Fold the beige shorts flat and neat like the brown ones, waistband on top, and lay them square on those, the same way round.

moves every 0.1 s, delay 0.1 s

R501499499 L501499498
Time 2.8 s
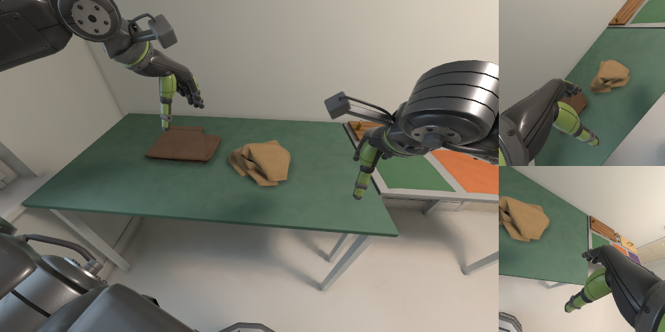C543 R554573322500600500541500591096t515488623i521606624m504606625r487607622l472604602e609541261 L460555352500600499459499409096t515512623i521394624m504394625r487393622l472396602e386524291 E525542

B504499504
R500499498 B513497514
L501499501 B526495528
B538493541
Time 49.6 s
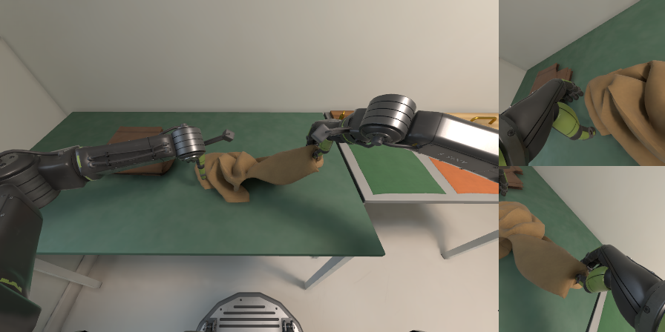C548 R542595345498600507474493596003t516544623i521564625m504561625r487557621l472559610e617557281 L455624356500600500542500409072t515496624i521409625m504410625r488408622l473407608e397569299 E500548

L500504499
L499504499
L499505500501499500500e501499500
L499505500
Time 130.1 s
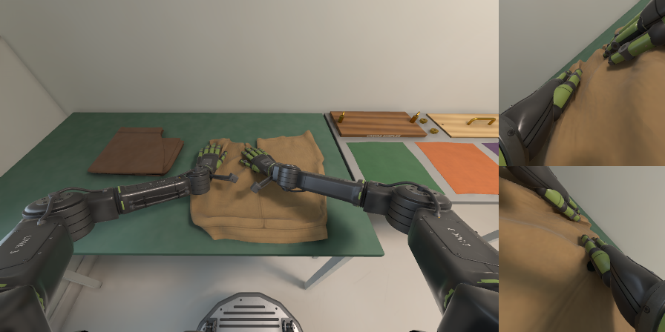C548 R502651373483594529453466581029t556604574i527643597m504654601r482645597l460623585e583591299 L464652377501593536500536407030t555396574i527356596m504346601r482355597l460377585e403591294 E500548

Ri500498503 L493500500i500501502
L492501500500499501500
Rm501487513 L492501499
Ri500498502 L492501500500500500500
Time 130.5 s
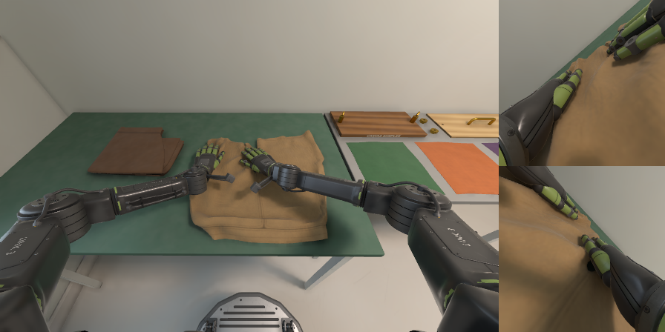C548 R502651373483594529453466581030t556604574i527643597m504654601r482645597l460623585e583591299 L461652377500593536500536407030t555396574i527356596m504346601r482355597l460377585e402591293 E500548

L492500500
R502506498 L492500500
L492501500
Ri499499502 L492501500
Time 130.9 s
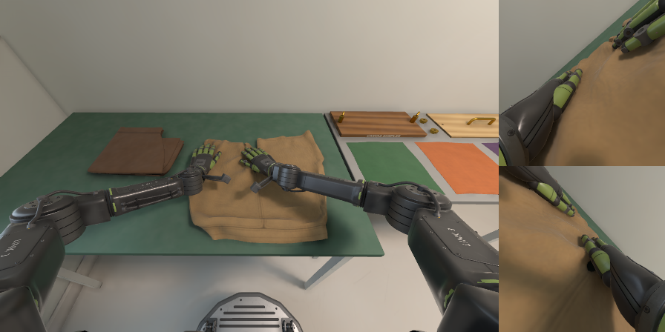C548 R502651374483594529453466581029t556604574i527643597m504654601r482645597l460623585e583591299 L457653377500593536500536407030t555396574i527357597m504346601r482355597l460377585e400591292 E500548

Rm500487513 L492500500
R501506497 L491500500
Ri500499501m500486513 L491500500m500501501
Ri500499501 L492500500i499501502
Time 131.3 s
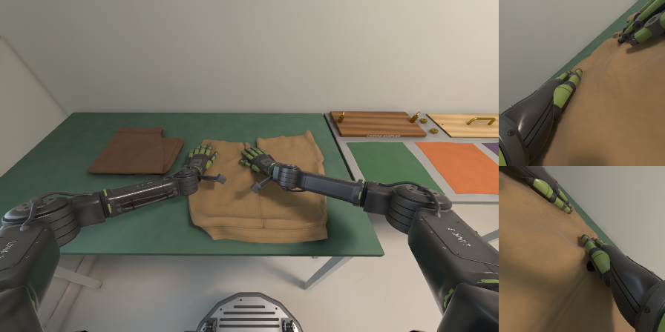C548 R502651374483594530452466581029t556604574i526643598m504654602r482645597l460623585e583591299 L454653377500593536500536407030t555396574i527356597m505346601r482355597l460377585e397590290 E500548

L492500500i498501501m499501501
L492501500
Ri500499500 L491501500i499499499
L490501500i498499499
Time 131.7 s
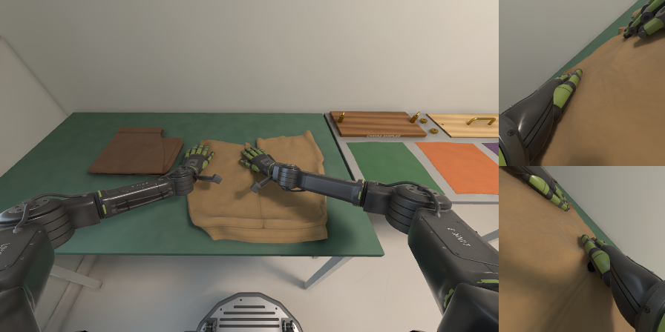C548 R502651374483594530452466581029t556604574i527643598m504653602r482645597l460623585e583591299 L450653377500593536499536407029t556396574i527357598m505347602r482355597l460377585e396590289 E500548

L491501500i498499498
Rm501486513 L492500500i499499499m498500501
Ri499500501 L493500500i499499498
L494501500
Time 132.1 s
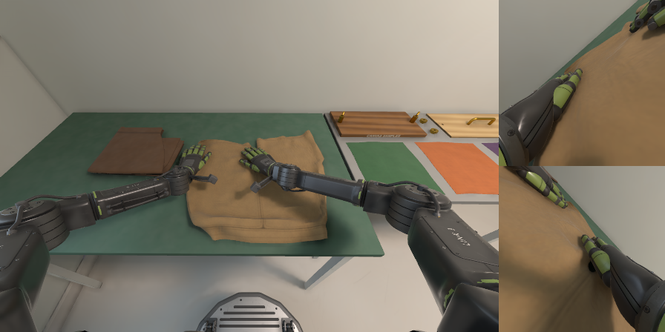C548 R502651374484594530452466581029t556604574i527643597m504653602r482645597l460623585e583591299 L447654377500593536499536407030t556396574i526356597m505346601r482355597l460377585e394589288 E500548

L496501500i499499498
Li499499497m497502501
Li499499497
Li499498496m497501500
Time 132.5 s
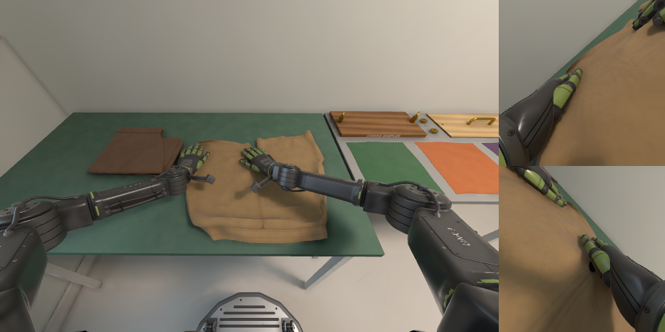C548 R502651374484594529452466581029t556604574i527643597m504654602r482645597l460623585e583591299 L446654378500593537499537407031t556396574i527356597m505346602r482355597l460377585e393589288 E500548

L498501499t499500501i499498494m498501501
Li499497493
hold
Rm501486513 Li500500499m501501501
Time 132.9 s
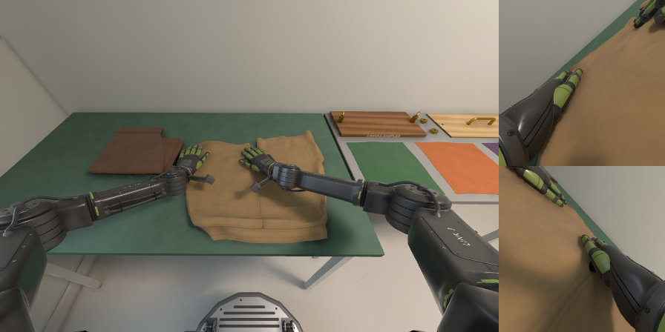C548 R502651374484594530452466581029t556604574i526643597m504653602r482645597l460623585e583591299 L445654377500593536500536407031t556396575i526354592m503347601r482355597l460377585e393589287 E500548

Lt498499500i501502505m502500500
Li501503506m502500501
Ri501500500 Lt499500500i500503505m501501501
Lt498499500i500503504m500500501
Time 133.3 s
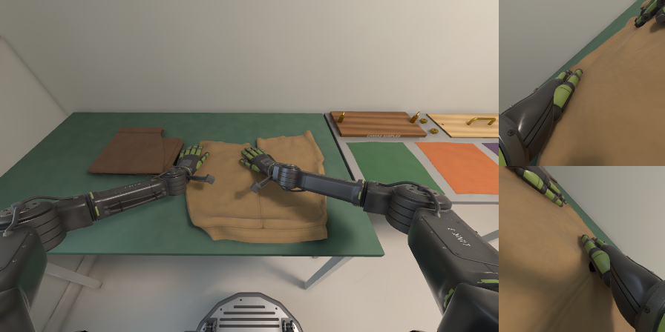C548 R502651374483594530452466581029t556604574i526643597m504653602r482645597l460623585e583591299 L445654377500593536500536407031t556396575i527354594m504346602r482355597l460377585e393589287 E500548

Lt499500500
Li500502503
R502506497 Li500502503m500499498
R502502497496500498500i500500499 L501496499t501500500
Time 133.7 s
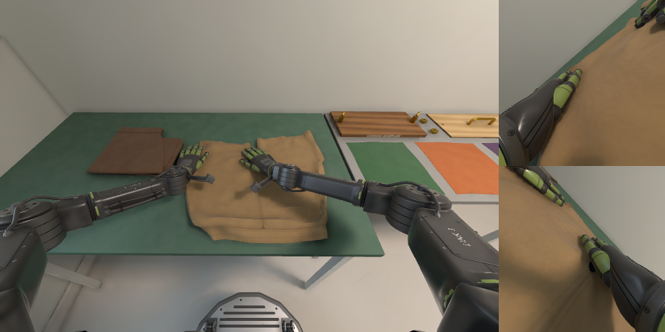C548 R502651374483594530453466581029t556604574i527643597m504653602r482645597l460623585e583591299 L445654377500593536500536407030t554396574i527356596m504346602r482355597l460377585e393589287 E500548

R502496496495500498500 L501491499499499500500i500503503
R503488496495500498500 L501486499498499500500m500499498
R503482495495499498500m500489510 L500482498i500501501m500498497
R504477495495499498500m500494506 L501482497498500500500t501500500i500499499
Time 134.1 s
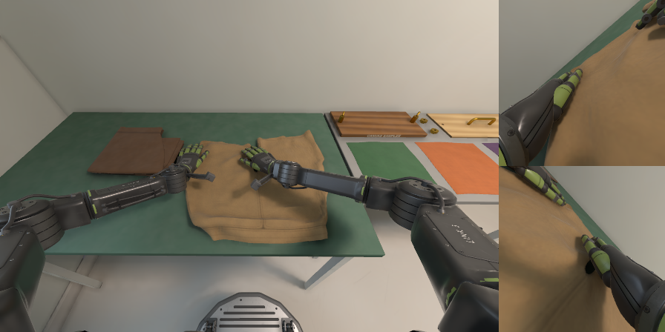C548 R503648373485595527452469582026t556604574i527643596m505647608r482645597l460623585e584588300 L445651377500594535501535406028t556396574i527358599m504348605r482355597l460377585e393588287 E500548

R504473495496498498500i500500501m500499501 L501483496498501500500i500498498m500497497
R505472494498497499500m500506495 L502484496499502500500t499500500
R506472492498497499500m499508493 L501485495499502500500m500497496
R507473491m499509491 L501485495499502500500
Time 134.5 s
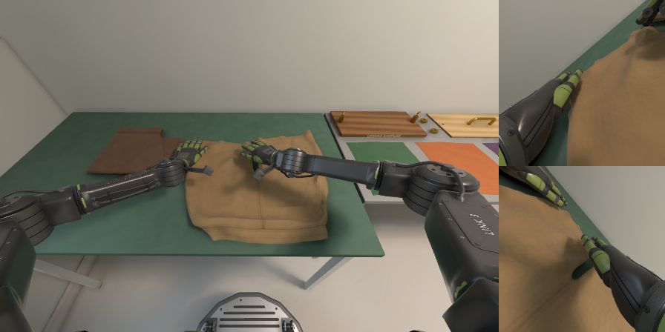C548 R505638370486597522449474582024t556604574i527644597m505643612r482645597l460623585e588578302 L446644375500594533500533406030t556396574i527357597m504347603r482355597l460377585e390584287 E500548

R508473491499498500500m499506493 L502486496499502500500m500500499e496489502
R508474489499497500500 L502488496499502501500m500501501
R509474488499497499500m500502498 L502489495499502500500
R510474487499497499500 L502490494498502500500
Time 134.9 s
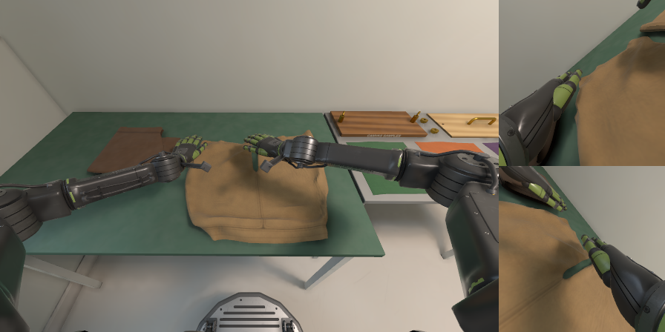C548 R508626366486597520446476580029t556604574i527643597m504652603r482645597l460623585e594569301 L446638374501595531497531405030t555396574i527357597m504346601r482355597l460377585e388579287 E500548

R511475486498497500500 L502491494
R511478486498497500500 L501493495499501500500
R510481487 L501495495499502500500
R508485489500499499500 L501497496
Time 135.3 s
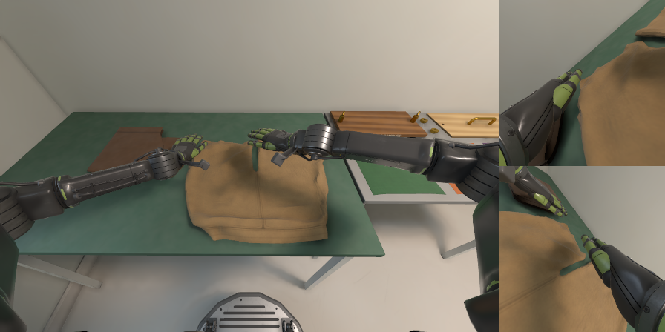C548 R512616361486598517442478578029t556604574i527643597m504654602r482645597l460623585e601562298 L447635372502596529495529405030t555396574i527357597m504347602r482355597l460377585e386577287 E500548

R506489492500499499500 L501498497
R503494495499499500500
L501499499
hold
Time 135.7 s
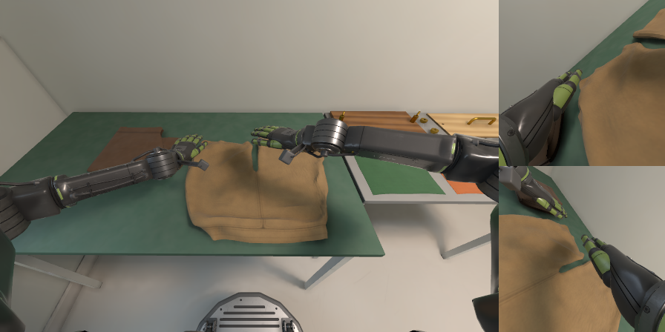C548 R515611357487598516440479578029t556604574i527643597m504654602r482645597l460623585e604559295 L447634371502596529493529404030t555396574i527357597m504347602r482355597l460377585e386576286 E500548

hold
hold
R499499498500500501500
R498499496498501502500e499496501
R496500492495502505500
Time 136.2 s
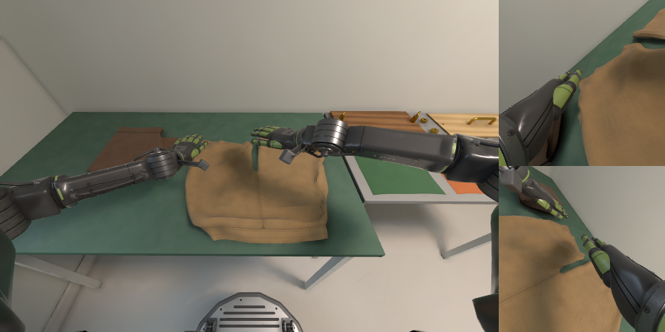C548 R514611357486598515441479578029t556604574i527643597m504654602r482645597l460623585e604559295 L447634371502596529493529404030t555396574i527357597m504347602r482355597l460377585e386577286 E500548

R492500489492503508500 L500499499
R490500486489504510500e500501500
R488498482486505512500e500499500
R487497479484506514500e501499499
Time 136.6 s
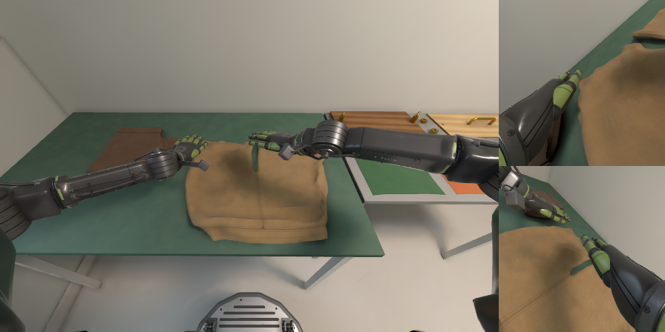C548 R510612351474596503447483583029t556604574i527643597m504654602r482645597l460623585e604559295 L447634371502596529493529404030t555396574i527357597m504347602r482355597l460377585e386577286 E500548

R485496477481508516500e503498498
R483493476478509518500e501500499
R482490474474511520500e502501498
R482487473471512521500e502500498
